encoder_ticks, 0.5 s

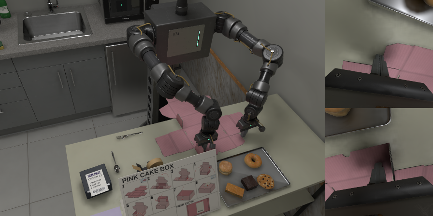R joints 88 1 -121 66 -61 10 -22, 580 -72 15, 0 0 -100, 1 -100 0, 0. L joints 90 16 -122 78 -59 6 -26, 577 188 12, 0 0 -100, 2 -100 0, 0. Torso joints 795. Base. Camera 1263 -662 1194, -63 31 -71, 39 92 5
3054,2056,674,2805,1357,2166,1803,0,3070,2234,662,2930,1380,2120,1753,0,795,0,0,2048

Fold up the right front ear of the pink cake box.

3050,2054,672,2799,1359,2167,1800,0,3076,2257,681,2948,1395,2132,1747,5,795,0,0,2048
